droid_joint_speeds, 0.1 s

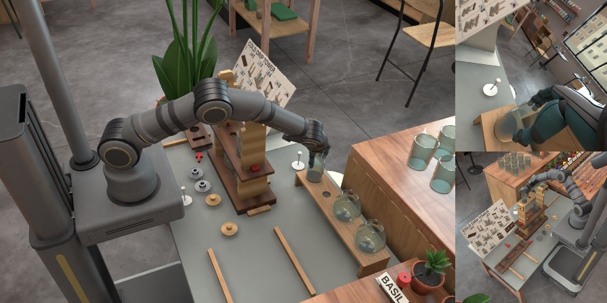R joints 21 56 16 74 28 27 -68, 634 -29 148, 0 0 -100, 86 50 0, 49, tips 13 8 105, 18 69 105, 3 70 105. Torso joints 577. Base. Camera 72 -788 1011, 24 70 -67, 94 -34 -3

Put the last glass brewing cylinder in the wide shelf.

[-0.04, -0.23, -0.05, 0.04, -0.04, 0.15, 0.15, 0.57, 0.000, 0.000, 0.000, 0.000, 0.000, 0.000, 0.000, 0.000, 0.000, 0.000, 0.000, 0.000, 0.00]
